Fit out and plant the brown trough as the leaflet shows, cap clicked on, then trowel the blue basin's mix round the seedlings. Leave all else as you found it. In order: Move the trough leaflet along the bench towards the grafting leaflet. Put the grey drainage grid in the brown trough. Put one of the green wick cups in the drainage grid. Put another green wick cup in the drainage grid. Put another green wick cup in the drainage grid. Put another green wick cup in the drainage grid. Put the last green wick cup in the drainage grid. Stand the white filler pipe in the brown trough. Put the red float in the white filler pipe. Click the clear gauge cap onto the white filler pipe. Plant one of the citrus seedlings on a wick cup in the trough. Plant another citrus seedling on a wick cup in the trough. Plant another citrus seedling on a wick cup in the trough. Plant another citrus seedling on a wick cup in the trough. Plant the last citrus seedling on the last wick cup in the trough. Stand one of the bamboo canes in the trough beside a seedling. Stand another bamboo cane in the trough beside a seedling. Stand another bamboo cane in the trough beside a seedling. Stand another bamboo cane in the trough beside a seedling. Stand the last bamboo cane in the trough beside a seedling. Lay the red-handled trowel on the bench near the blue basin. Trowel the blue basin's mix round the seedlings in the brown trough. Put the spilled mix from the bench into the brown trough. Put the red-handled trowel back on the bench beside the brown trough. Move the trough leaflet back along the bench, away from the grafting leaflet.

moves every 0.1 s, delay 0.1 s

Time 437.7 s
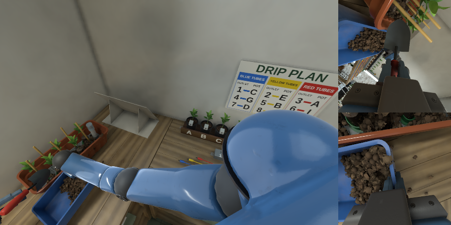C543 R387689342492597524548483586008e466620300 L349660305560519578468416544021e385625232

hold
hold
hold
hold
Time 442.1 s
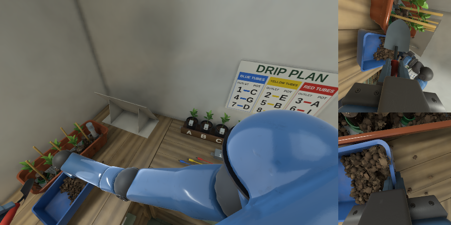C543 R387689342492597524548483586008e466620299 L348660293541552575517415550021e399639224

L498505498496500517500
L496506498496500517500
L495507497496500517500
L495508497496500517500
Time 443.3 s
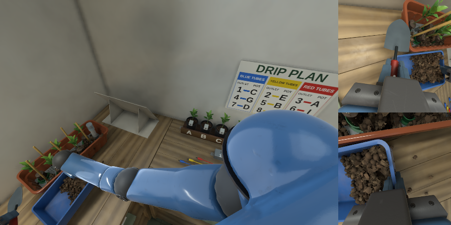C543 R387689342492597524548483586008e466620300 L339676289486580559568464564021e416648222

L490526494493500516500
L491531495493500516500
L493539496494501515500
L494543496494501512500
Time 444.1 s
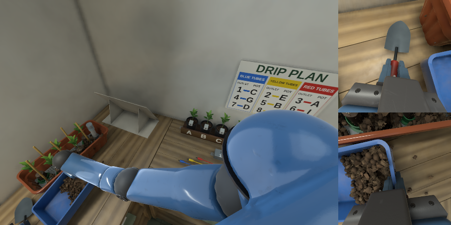C543 R387689342492597524548483586008e466620300 L333706286460578547576500565020e426651219

L501509499
hold
hold
hold
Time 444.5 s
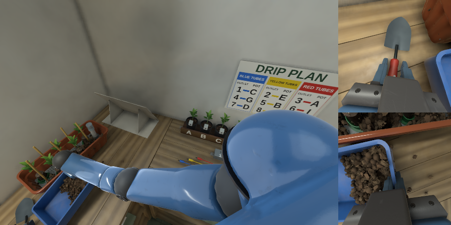C543 R387689342492597524548483586008e465620300 L332709286459578547576500565037e425651220

hold
L501499500501500501500
L501499500505500505500
L501500500509500508500
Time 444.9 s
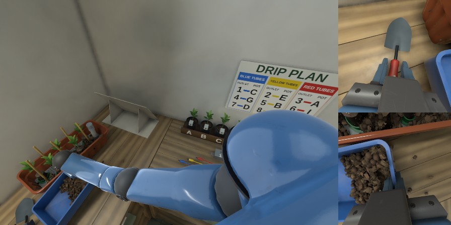C543 R387689342492597524548483586008e466620300 L332709286458577548576500565037e426651220

L501500499511500510500
L501500499511499510500
L501500499507499506500
hold
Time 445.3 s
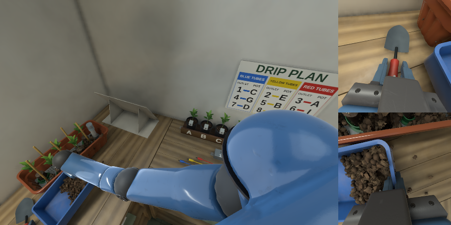C543 R387689342492597524548483586008e466620300 L333710286448562559575500566037e431653216

hold
L501499499500500500464
hold
hold
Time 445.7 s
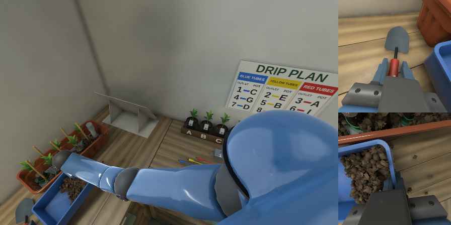C543 R387689342492597524548483586008e466620299 L333709286448562559575500566037e432653215

hold
hold
hold
hold
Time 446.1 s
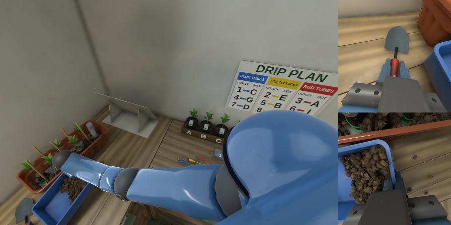C543 R387689342492597524548483586008e466620300 L333709286448562559575500566022e432653216

L500500500
L500498500
L501490500
L500481500
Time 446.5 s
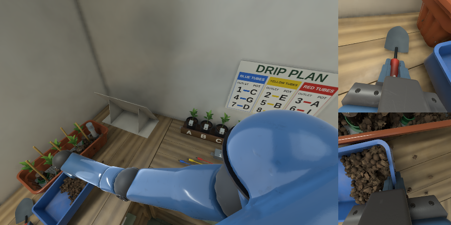C543 R387689342492597524548483586008e466620300 L333709286448562559575500566022e432653216

L500476500
L501477499
L501485499
hold
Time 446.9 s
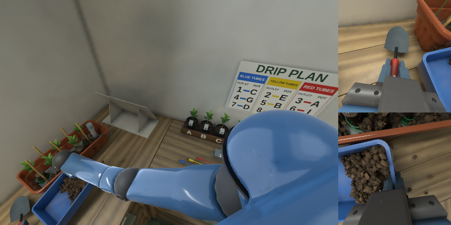C543 R387689342492597524548483586008e466620300 L333700286448562559575500566022e434653215

hold
hold
hold
hold
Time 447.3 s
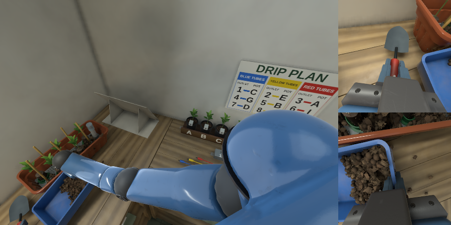C543 R387689342492597524548483586008e466620299 L333699286448562559575500566022e434653215

hold
hold
hold
hold
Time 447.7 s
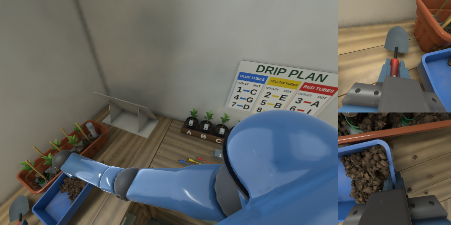C543 R387689342492597524548483586008e466620300 L333699286448562559575500566022e434653215

hold
hold
hold
hold
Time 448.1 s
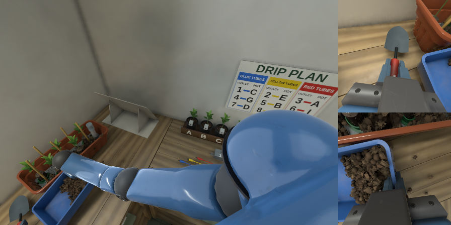C543 R387689342492597524548483586008e466620300 L333699286448562559575500566022e434653215

hold
hold
hold
L509486493504503506500
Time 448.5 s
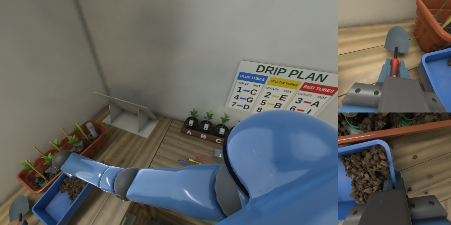C543 R387689342492597524548483586008e466620300 L333699286448562559575500566022e434653215

L517475488507505512500
L519475488508507514500
L518480490507508515500
L516484492506509515500
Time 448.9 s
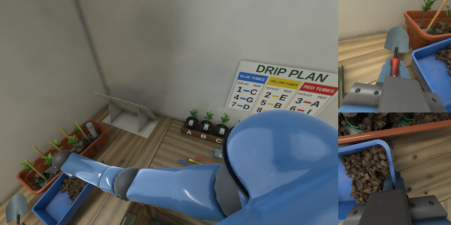C543 R387689342492597524548483586008e466620300 L339691282444546569580507559022e443654210

L515486495504510514500
L516489498502512513500
L516490499500513511500
L516491500497514509500
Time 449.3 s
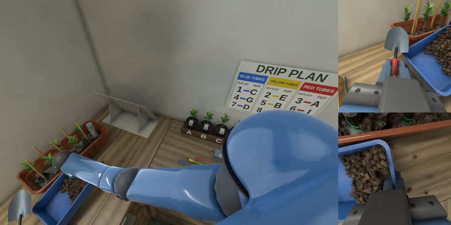C543 R387689342492597524548483586008e466620299 L346686280449532580586522546022e451654206

L516493502494515508500
L514496503492516505500
L512496504490515502500
L511495504489514500500
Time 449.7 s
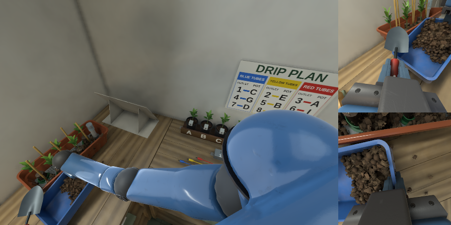C543 R387689342492597524548483586008e466620300 L352683281465536587591534522022e450654207

L510495503489513498500
L508494502488513496500
L507494500487512495500
L505494498488511493500
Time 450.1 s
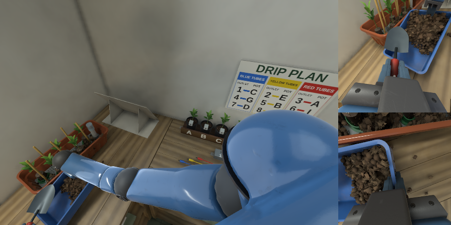C543 R387689342492597524548483586008e466620300 L357681282485553584595532497022e443654209

L504495496488510492500
L503497495487510492500
L502498493487509491500
L501499491488509490500
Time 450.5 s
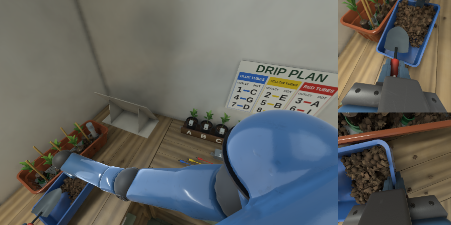C543 R387689342492597524548483586008e466620300 L358680280504569572596518477022e432653212

L500500489489510490500
L500501488489510490500
L501502489490509490500
L504504496492508492500
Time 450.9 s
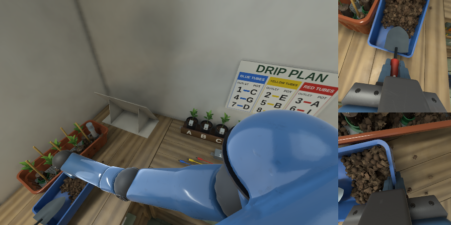C543 R387689342492597524548483586008e466620300 L358680276525578557592498462022e420649217

L508506504494508495500
L513507515499506501500
L516508524504504506500
L518508528507502506500
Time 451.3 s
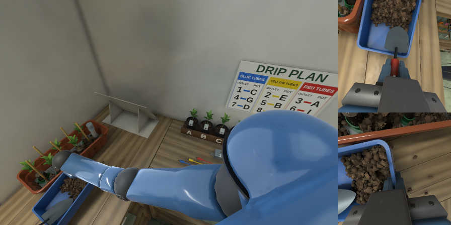C543 R387689342493597524548483586008e466620299 L362684280534580550588492453022e415647220

L518507529509501502500
L519505529509500498500
L518503530509500497500
L519501531508501496500
